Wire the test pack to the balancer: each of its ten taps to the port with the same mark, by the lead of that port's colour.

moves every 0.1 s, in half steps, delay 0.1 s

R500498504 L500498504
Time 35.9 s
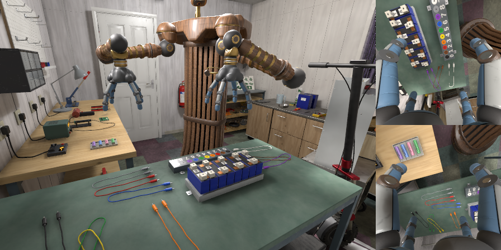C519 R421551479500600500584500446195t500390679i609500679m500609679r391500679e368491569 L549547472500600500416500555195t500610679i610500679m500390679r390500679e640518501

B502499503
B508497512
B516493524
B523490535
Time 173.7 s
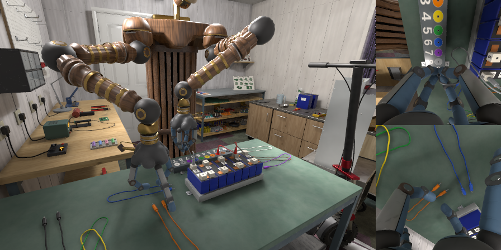C519 R471607389501600500583499556024t500478662i646500657m500522663r354500658e383496431 L496601458500600500595500469006t500513678i512499679m500487678r486501679e578467470

L500528502
L502534504500498502500
L502532504
L502528504e490522494
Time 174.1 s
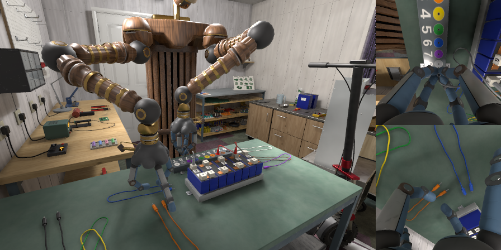C519 R471607389501600500583499556024t500478662i646500657m500522663r354500658e384496431 L496607458500600500595500470006t500513678i512499679m500487678r486501679e578472469

L500522502
L500516502
L502512504
L502508504
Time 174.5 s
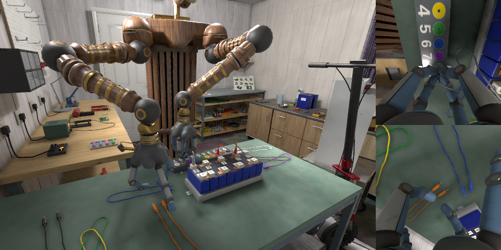C519 R471607389501600500583499556024t500478662i646500657m500522663r354500658e384495431 L496612458500600500595500470006t500513678i512499679m500487678r486501679e577476468

L502508502
L500506502t499482489i473502482
Lt499482489
Lt499482489
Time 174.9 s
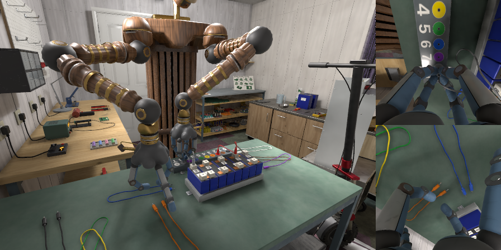C519 R471607389501600500583499556024t500478662i646500657m500522663r354500658e384495431 L496613458500600500595500470006t500513678i512499679m500487678r486501679e577477468

Lt499482489
Lt499482489
L500506504t499482489
L500512502t499482489
L500518502t499482489
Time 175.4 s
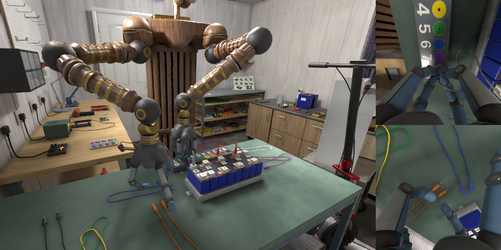C519 R471607389501600500583499556024t500478662i646500657m500522663r354500658e384495431 L496614458500600500595500470006t500513678i512499679m500487678r486501679e576478468

L502522504t499482489
L502526504t498482489
L502528504i472501480m500526482
L500530502
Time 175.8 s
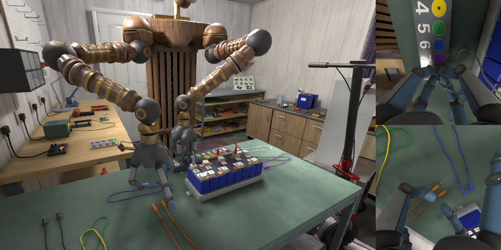C519 R471607390501600500583499556024t500478662i646500657m500522663r354500658e384495431 L496616458500600500595500470006t500513678i512499679m500488678r486501678e576479468

hold
L502528504
hold
L502526504e490514496
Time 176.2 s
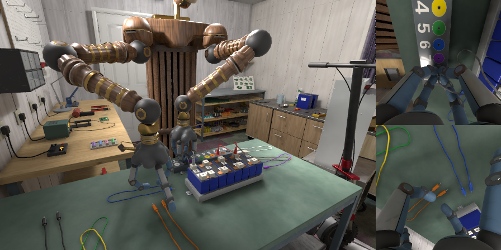C519 R471607390501600500583499556024t500478662i646500657m500522663r354500658e384496431 L496616458500600500595500470006t500514678i512500678m500488677r487501678e576480468

L502516504e494512498
L502508504e500508500
L502502504
L502500502
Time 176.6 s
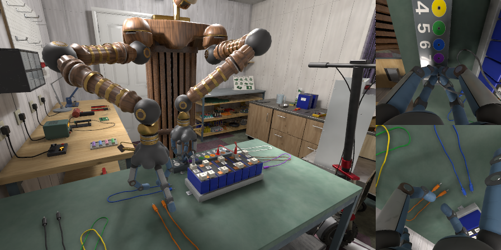C519 R471607389501600500583499556024t500478662i646500657m500522663r354500658e384496431 L496616458500600500595500470006t500514678i512499678m500488678r486501678e576479468

L500498502
L500496504
hold
L500496502
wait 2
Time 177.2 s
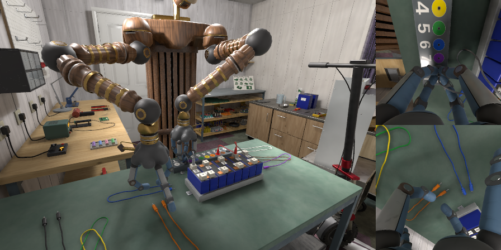C519 R471607389501600500583499556024t500478662i646500657m500522663r354500658e383496431 L496616458500600500595500470006t500514678i512500679m500488678r486501678e576479468

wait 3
L500494504
hold
hold
R498526502 L500498504t500486492i478500487m500520488r521499487
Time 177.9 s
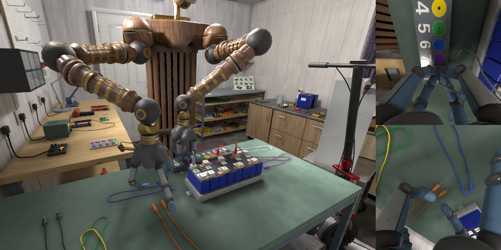C519 R471607389501600500583499556024t500478662i646500657m500522663r354500658e383496431 L496616458500600500595500470006t500514678i512500679m500488678r486501679e576479468

R496554500498502502500e518534495 L500502504t500495497i492500496m500507496r508500496
R496566500e522542495 Lt500501500i501500500m500499500r499500500
R498564500e520544497 L502500502t500501500m500499500r499500500
R498554502500502500500e514536499 L502484502t500502500i502500500m500498500r498500500
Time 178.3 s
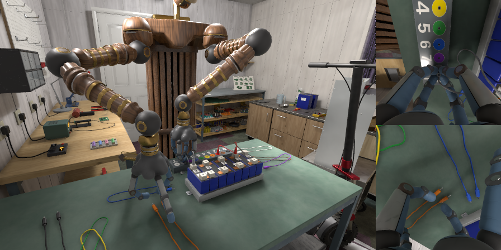C519 R470619389500600500583500555024t500478662i646500657m500522663r354500658e385501431 L496616458500600500595500470009t500516679i514500679m500486678r485501679e576479468

R500540502 L500464502t500502499i502500499m500498499r498500499
R500532500498500500500 L500454504t500505499i507500499m500494499r495500499
R498530502 L502450504t500508500i510500499m500491500r492499500e506466506
R494520498498496500500 L502432504i509500500m500491501e506454510
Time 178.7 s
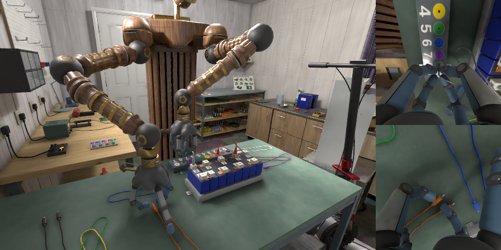C519 R470628389500600500584500555024t500478662i646500657m500522663r354500658e388508431 L496608458500600500595500470017t500519678i517500678m500483677r482501678e577474468

R490510494498492500500 L504414500e515444515
R488508495500492500500 L508408494502496502500e531444523
R486510493500492500500m500501501 L517412477502490508500r499500500e549452530
R486510493500492502500 L536430448507476520500e586480540
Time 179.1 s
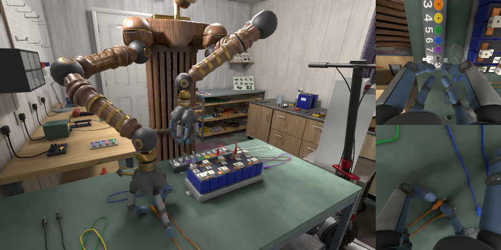C519 R468630387501600500580499559022t500478662i646500657m500520661r354500658e387509431 L497589457498600500596502472029t500525679i524500678m500476678r476500679e581461472

R488508493498492502500m500502502 L552444419509462532500e616514551
R494506494498492502500m500503503 L566456405514454535500e625544554
R498502498498494502500m500503503 L569462399518452537500e610566551
R502498502498496502500 L569468397520452539500e594584546
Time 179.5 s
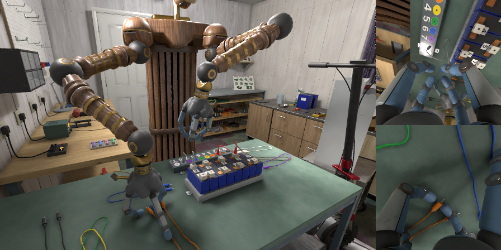C519 R465632385500600500577499564023t500479662i646500657m500521662r354500658e386510432 L508577439476597504597524501030t500525679i525500678m500475679r476500679e603461483

R506500506t500500501 L567472397524452539500e572596537
L567474395528454537500e547598526
R502500506 L567476397530458535500e523596511
L562480405528464533500e502586498
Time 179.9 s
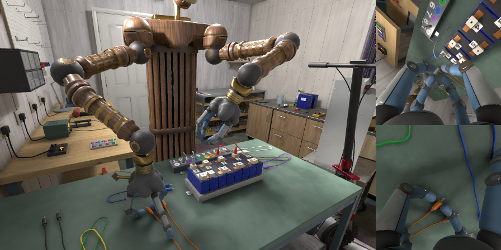C519 R466632385500600500576501565022t500479662i646500657m500520662r354500658e387510431 L522570416448585508580546539030t500525679i525500679m500475679r476500679e618479491

Rm500503502 L552484421525470527500e488570491
Rt500499501 L539490444519476521500e483554487
Rm500504502 L526492465513484513500
L513496483506492506500
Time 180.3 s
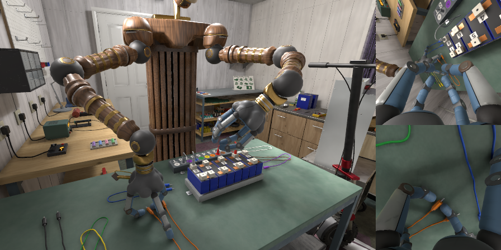C519 R466632385500600500576501565022t500479663i646500657m500520662r354500658e387509432 L532566401431572509560550562030t500525679i525500678m500475679r476500679e618492491

R502500504 L504498496502498502500
hold
hold
Rt500499501
hold
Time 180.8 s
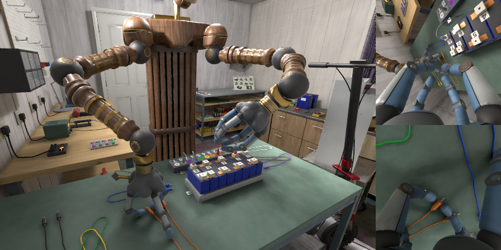C519 R466632385500600500576501565023t500479663i646500657m500522663r354500658e387510432 L533566399430571509558550564030t500525679i525500678m500475679r476500679e617494490

L500500502
L500502502
Rt500498501
hold
Rm500503503
hold
R502500504500496500500t500504500m500496501
R500500506500486500500t500505500m500495500
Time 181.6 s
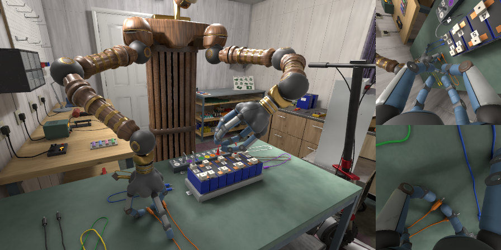C519 R466632385500600500576500565024t500478663i646500657m500522663r354500658e387510431 L533566399430571509558550564030t500525679i525500678m500475679r476500679e617495490

R500500508500484500500t500505500m500495500
Rt500505500m500495500
R500498504500498500500t500505500m500495500
Rt500505500m500495500
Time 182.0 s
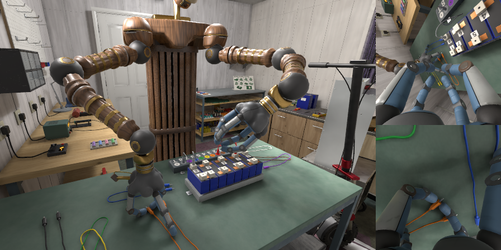C519 R466632386500600500570500571013t500483663i646500657m500516663r354500658e386509432 L533566399430571509558550564030t500525679i525500679m500475679r476500679e617495490

Rt500500499m500499500
Rt500503497i498500502m500494495r502500502
Rt500507493i494500505m500488490r506500505
Rt500510492i490500508m500485488r508500507
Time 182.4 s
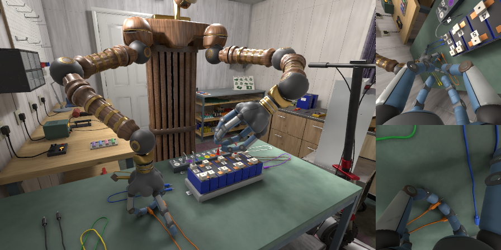C519 R466632386500600500570500571009t500485663i646500658m500514663r354500658e386509432 L533566399430571509558550564030t500525679i525500678m500475679r476500679e617495490

R502498502r508500507
Rt500509494i492500506r508500506
Ri492500506r509500506
Ri492500506r508500506
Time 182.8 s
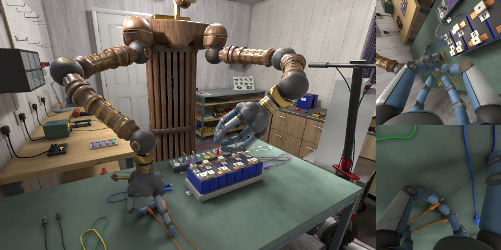C519 R466631386499600500570500571006t500487661i641500662m500513661r361500664e387509431 L532566399430571509558550564030t500525679i525500678m500475679r476500679e617495490

Ri492500506r508500506
hold
R500490502
R500466502
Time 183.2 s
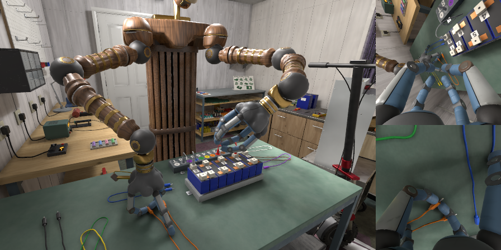C519 R466631386500600500570500571006t500487662i640500663m500513661r364500666e387509431 L532566399430571509558550564030t500525679i525500678m500475679r476500679e617495490

R504442506500498498500i492500505r505500503e490466498
R513424511498492492500i492500505e480462503
R525414519495484482500i492500505r502500501e463464514
R537404526495474470500i492500505r504500503e449474524
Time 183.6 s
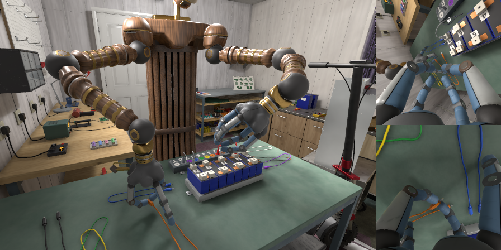C519 R467620386503600499568499573006t500487662i630500670m499513661r371500671e383502432 L533567399430571509558550564030t500525679i525500678m500475679r476500679e617495490

R545396530490468464500i491500505r505500503e438482535
R548394532488466461500r504500502e436494541
R550394534486468461500i495500502r499500499e440504543
R552392532482468461500i496500501r501500500e444506543
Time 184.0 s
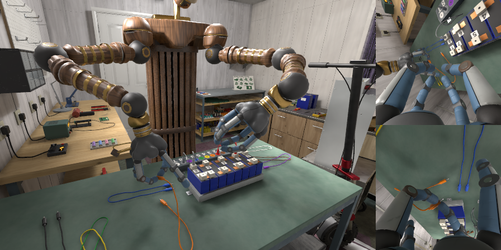C519 R477598393528596496548490587006t500487662i620500675m499513661r376500674e368496439 L532566399430571509558550564030t500525679i525500678m500475679r476500679e617495490

R552392534480468461500i497500501r503500501e450516542 L502498504
R552392534478470461500e460530540
R555406529476474463500i499500501r504500502e470538533
R561434523478476467500r505500502e489548519
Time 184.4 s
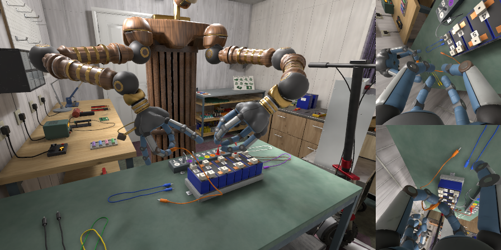C519 R489574400555583492524493597006t500487662i616500676m499513661r379500675e356498449 L533566399430571509558550564030t500525679i525500678m500475679r476500679e617495490

R567472515485482475500e514554497
R570518503491492486500e537550476
R570550497e552544464
R566560495
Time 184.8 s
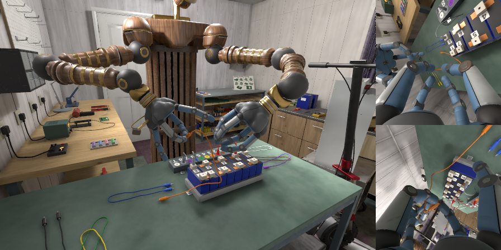C519 R503567403569571491511502599006t500487662i616500677m499513661r383500677e358507449 L532566399430571509558550564030t500525679i525500679m500475679r476500679e617495490

R564554493
R564538495
R560512495
R552486498
